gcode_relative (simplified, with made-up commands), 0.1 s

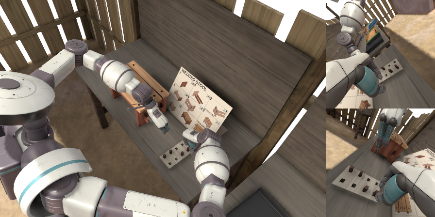R 659 -179 84, 1 0 -100, 11 99 0, 9, tips 21 37 153, 23 79 155, 8 54 93. L 576 -34 159, 18 0 -98, -8 100 -1, 9, tips 22 -37 153, 23 -79 155, 8 -55 93. Base. Camera 123 -634 1323, 37 48 -79, 79 -62 0

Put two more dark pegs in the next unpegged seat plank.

T2 G91 G1 X-1.5 Y-19.1 Z-13.0 A0.2 B-0.4 C0.1 S8.7
